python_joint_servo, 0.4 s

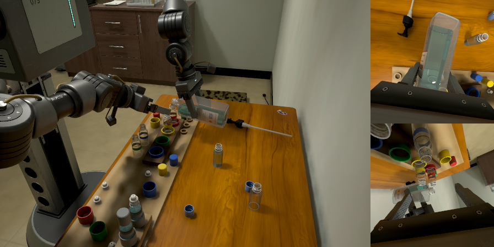R joints 71 37 -98 127 -21 -32 82, 446 -7 141, 33 75 -57, -91 41 0, 110. L joints 103 4 -125 94 -54 -7 -6, 577 61 107, 30 -3 -95, -10 -99 0, 59. Torso joints 705. Base. Camera 794 -728 590, -26 79 -55, 95 31 -2
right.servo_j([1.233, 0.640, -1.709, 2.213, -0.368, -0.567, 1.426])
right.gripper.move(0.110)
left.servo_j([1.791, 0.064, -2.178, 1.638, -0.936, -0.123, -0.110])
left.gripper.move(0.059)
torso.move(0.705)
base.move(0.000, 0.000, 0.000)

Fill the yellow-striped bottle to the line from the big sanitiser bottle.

right.servo_j([1.233, 0.640, -1.709, 2.214, -0.368, -0.568, 1.425])
left.servo_j([1.793, 0.065, -2.178, 1.642, -0.937, -0.126, -0.107])
left.gripper.move(0.053)
